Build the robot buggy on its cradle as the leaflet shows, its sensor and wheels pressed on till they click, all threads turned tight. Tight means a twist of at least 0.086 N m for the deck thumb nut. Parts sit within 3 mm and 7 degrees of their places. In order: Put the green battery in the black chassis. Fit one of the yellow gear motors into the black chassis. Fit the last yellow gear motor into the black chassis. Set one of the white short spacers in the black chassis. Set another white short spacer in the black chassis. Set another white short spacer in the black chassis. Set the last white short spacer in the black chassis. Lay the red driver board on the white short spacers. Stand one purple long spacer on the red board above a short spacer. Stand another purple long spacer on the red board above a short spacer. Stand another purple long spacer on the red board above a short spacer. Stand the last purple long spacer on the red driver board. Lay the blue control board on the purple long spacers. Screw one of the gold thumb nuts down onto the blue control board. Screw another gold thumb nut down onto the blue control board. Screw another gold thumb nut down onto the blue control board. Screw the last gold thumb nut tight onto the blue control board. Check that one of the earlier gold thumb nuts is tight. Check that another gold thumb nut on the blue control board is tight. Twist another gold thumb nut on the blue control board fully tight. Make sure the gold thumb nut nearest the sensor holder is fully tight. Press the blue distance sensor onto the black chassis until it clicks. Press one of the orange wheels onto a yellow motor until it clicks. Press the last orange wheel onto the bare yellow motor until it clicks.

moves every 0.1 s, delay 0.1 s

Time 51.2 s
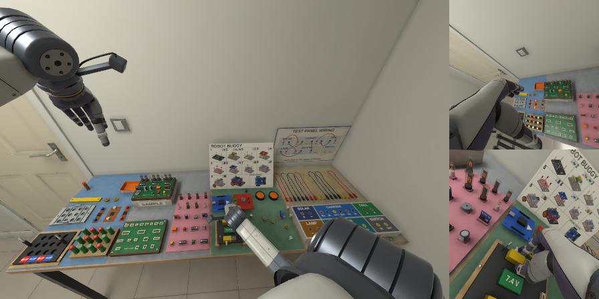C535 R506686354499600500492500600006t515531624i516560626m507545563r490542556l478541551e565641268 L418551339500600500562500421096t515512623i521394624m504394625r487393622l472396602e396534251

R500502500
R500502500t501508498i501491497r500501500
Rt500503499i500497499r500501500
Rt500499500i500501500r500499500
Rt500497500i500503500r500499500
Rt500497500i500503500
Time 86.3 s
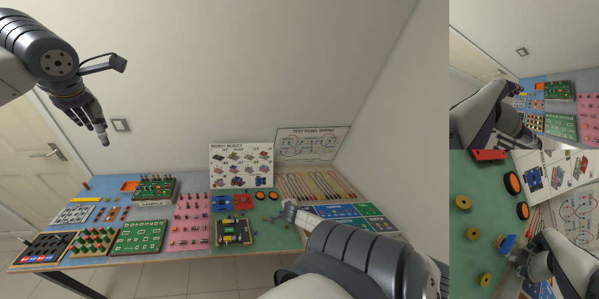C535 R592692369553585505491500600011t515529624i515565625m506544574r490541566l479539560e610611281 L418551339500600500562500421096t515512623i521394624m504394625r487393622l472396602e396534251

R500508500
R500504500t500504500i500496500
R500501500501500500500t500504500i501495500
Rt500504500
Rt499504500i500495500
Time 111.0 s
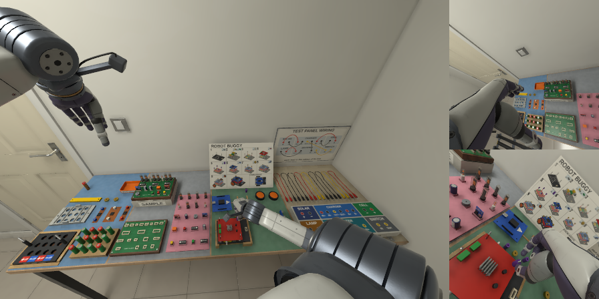C535 R518675357499600503470497595011t515529625i515565625m506544574r490541565l478539559e597622287 L418551339500600500562500421096t515512623i521394624m504394625r487393622l472396602e396534251

R512506519499487499500
R514514523499485499500
R515519524498484500500
R514520522499485500500
R511518517500489500500
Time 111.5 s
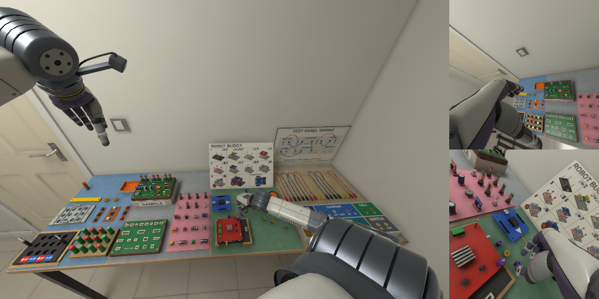C535 R525682368500600500447499585011t515529625i515565625m506544574r490541565l478539559e602611299 L418551339500600500562500421096t515512623i521394624m504394625r487393622l472396602e396534251

R507516509500494500500
R503509504500497500500
hold
hold
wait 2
R500497500500499500500
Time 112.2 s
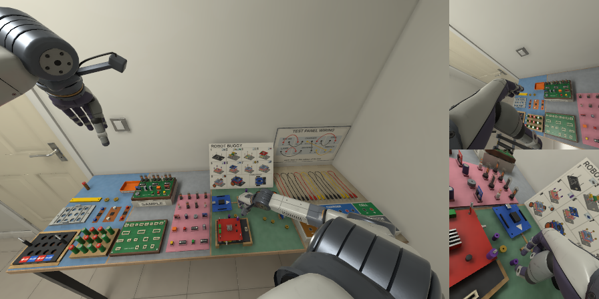C535 R527686370500600500442500582011t515529625i515565625m506544574r490541565l478539559e602610302 L418551339500600500562500421096t515512623i521394624m504394625r487393622l472396602e396534251

R499495499500496500500
R499500499499492500500
R499507500499489500500
R499511501500490500500
R500512501500492500500t500506500i500496500
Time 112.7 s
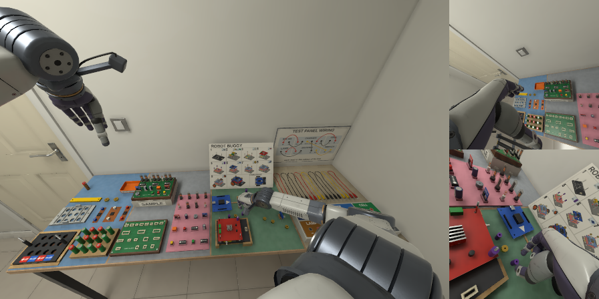C535 R526687370500600500433500574011t515529625i515565625m506544574r490541565l478539559e603605307 L418551339500600500562500421096t515512623i521394624m504394625r487393622l472396602e396534251

R500514500
R500514500i500495500
R500510499t500505500i500495500
Rt500505500i501495500
Rt500501500i500499500
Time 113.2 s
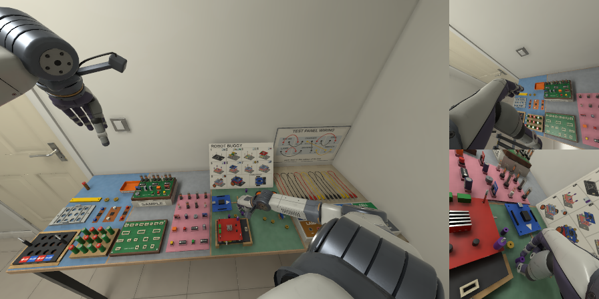C535 R526693370500600500429500571002t515535625i516560626m506544574r490541565l478539559e601607308 L418551339500600500562500421096t515512623i521394624m504394625r487393622l472396602e396534251

Rt500505498i501495498m500500499r500500499l501500499
Rm500500497r500500497l501500497
Rt500507498i501493498
Rm500500497r500500497
R498492499m500500497r499500497l500501498
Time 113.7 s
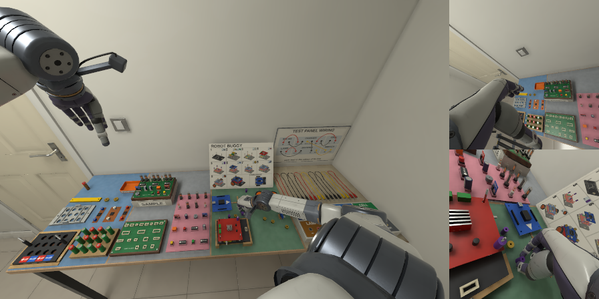C535 R526693370500600500429500571001t515536624i516559625m506544571r490541563l479539557e601607308 L418551339500600500562500421096t515512623i521394624m504394625r487393622l472396602e396534251

R496479498500499500500m500500497
R488468494500498500500
R475464487501496501500
R463467480501494501500
R456471477501493501500
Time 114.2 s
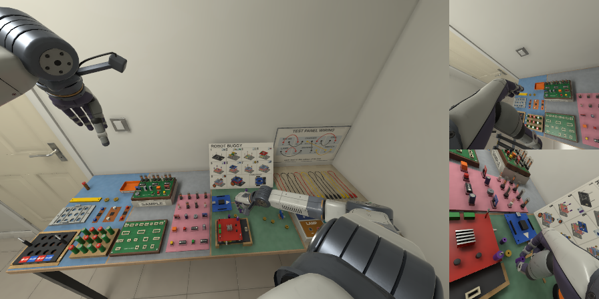C535 R519680366499600501426499568001t515536625i516559626m506544568r490541560l479540555e602604309 L418551339500600500562500421096t515512623i521394624m504394625r487393622l472396602e396534251

R454477477500493501500
R454481477500493501500
R461487480501493501500
R472495486501495501500
R485501492
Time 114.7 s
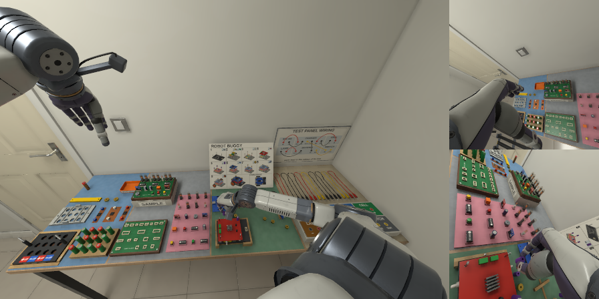C535 R498670355498600502419497558001t515536625i516559626m506544568r490541560l479540555e594612310 L418551339500600500562500421096t515512623i521394624m504394625r487393622l472396602e396534251

hold
R499501499
Rt502506498m500500499r500501499l500500499
hold
hold
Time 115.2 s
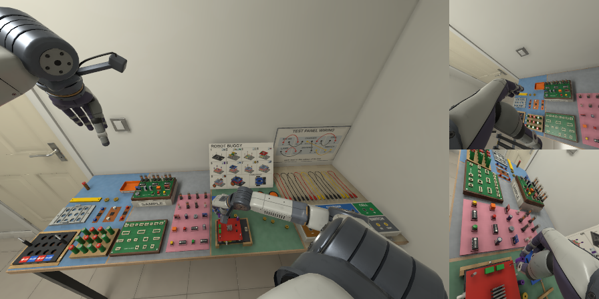C535 R495671353497600502418497557001t516536624i516559626m506544568r490541560l478540554e593613310 L418551339500600500562500421096t515512623i521394624m504394625r487393622l472396602e396534251

R500501501500499500500
R500503501
R500504501499499500500
R500503500
R500503500
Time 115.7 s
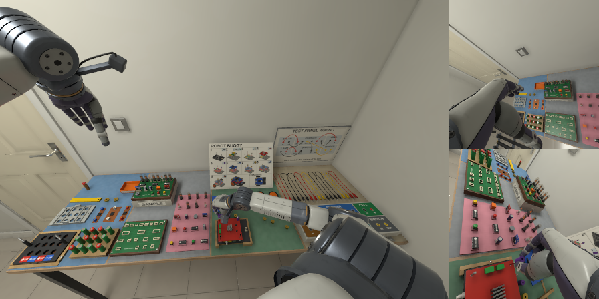C535 R495672354497600501417497556001t516536624i516559626m506544568r490541559l478540554e593613310 L418551339500600500562500421096t515512623i521394624m504394625r487393622l472396602e396534251

R500503500
R500503499
R500503500t499506499
R500505500
R500506500
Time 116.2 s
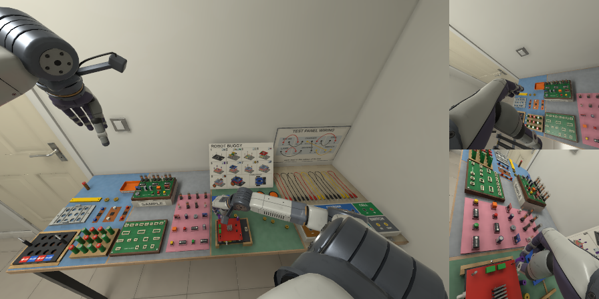C535 R495674353497600501417497556001t516535625i516558626m506544568r490541559l478540554e592614310 L418551339500600500562500421096t515512623i521394624m504394625r487393622l472396602e396534251

R500506500
R500506500
R500506500
R500500500
hold
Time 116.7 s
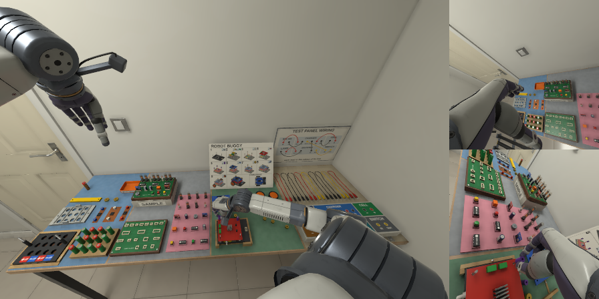C535 R495676354497600501417497556001t515535625i516558626m506544568r490541559l478540554e592615309 L418551339500600500562500421096t515512623i521394624m504394625r487393622l472396602e396534251

hold
hold
hold
hold
hold
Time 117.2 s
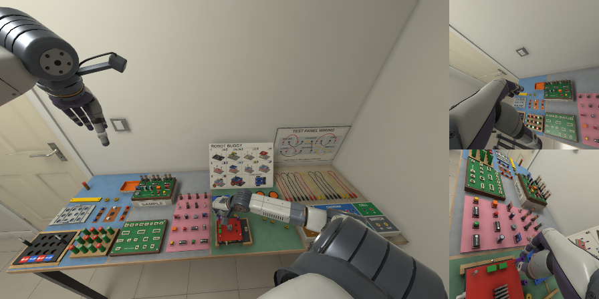C535 R495675354497600501417497556001t515535625i516558625m506544568r490541559l478540554e592615309 L418551339500600500562500421096t515512623i521394624m504394625r487393622l472396602e396534251

R500502499
R500504499501501500500
R500506499
R500506500t501507498
R500506500
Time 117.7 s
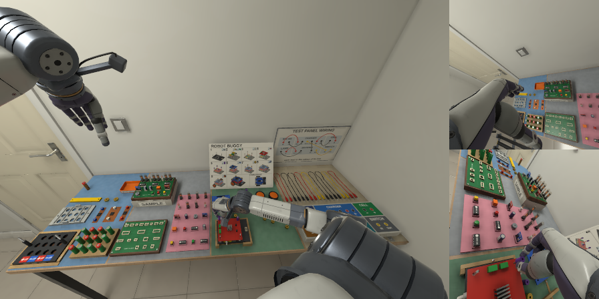C535 R495677353497600502418497557001t515535625i516558625m506544568r490541559l478540554e592616308 L418551339500600500562500421096t515512623i521394624m504394625r487393622l472396602e396534251

R500506500
R500506500
R500505500
R500504500t501506498i501495499
Rt500502499i500498499
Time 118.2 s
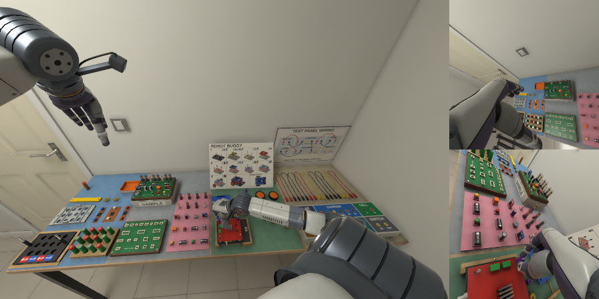C535 R495680353497600502418497557001t515536625i516559626m506544568r490541559l478540554e591617308 L418551339500600500562500421096t515512623i521394624m504394625r487393622l472396602e396534251

Rt500499500i500501500
Rt500497500i500503500
Rt500495500i499504500
Rt500494500i499505500m500500502r500500502l500500502
Rt500496500i500503500m500499504r500499504l500499504
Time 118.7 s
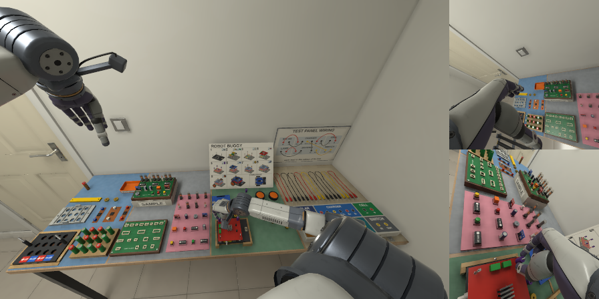C535 R495680353497600502418497557008t515531625i515563626m507544568r490541560l478540554e591617307 L418551339500600500562500421096t515512623i521394624m504394625r487393622l472396602e396534251

Rt500499500i500501500m500499505r500499505l501499504
Rr500499503
Rm500500502r500500502l501500502
Rm500501502r500500502
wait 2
R501493500
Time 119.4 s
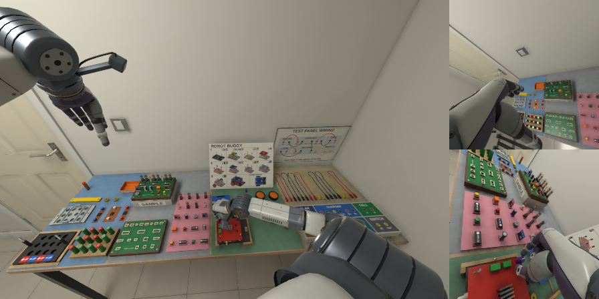C535 R495680353497600502418497557010t515530625i515564626m507544574r490540566l479539559e591617307 L418551339500600500562500421096t515512623i521394624m504394625r487393622l472396602e396534251

R503487502500499500500t500499500i500501500
R512490511500495500500
R521500520499492499500
R527512526499490498500
R527520526499489498500
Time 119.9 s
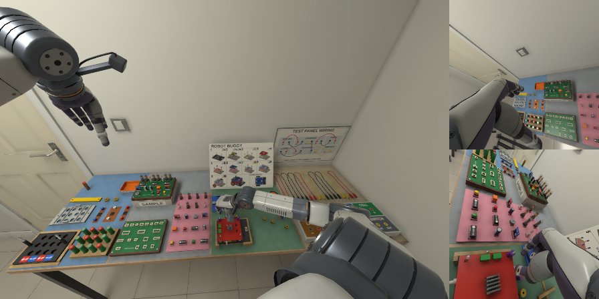C535 R502679360499600501413498549011t515529625i515565626m507544574r490540566l479539559e595608314 L418551339500600500562500421096t515512623i521394624m504394625r487393622l472396602e396534251

R519521518499492499500
R510519510
R503511502
R500504500
hold
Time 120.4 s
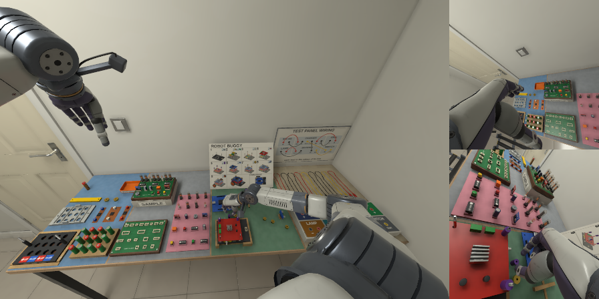C535 R507686365499600500409500542011t515529625i515565626m507544574r490540566l479539560e594606317 L418551339500600500562500421096t515512623i521394624m504394625r487393622l472396602e396534251

hold
hold
R500506500500499499500
R500511500
R500515500
R500514501t500506500i500494500
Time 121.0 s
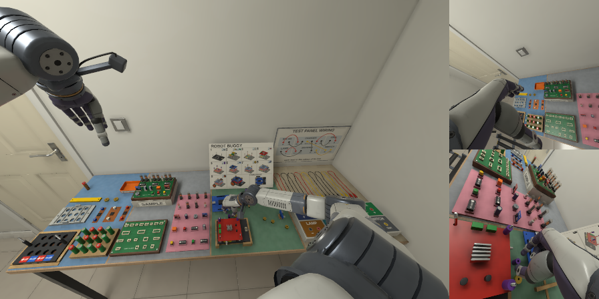C535 R507689365500600500409500542011t515529625i515565626m507544574r490540566l479539560e592608316 L418551339500600500562500421096t515512623i521394624m504394625r487393622l472396602e396534251

R500510501
R500505501t500506500i501494500
R500502500t500506500i501494500
Rt500502500
Rt500505498i500495498m500499499r500500499l500500499
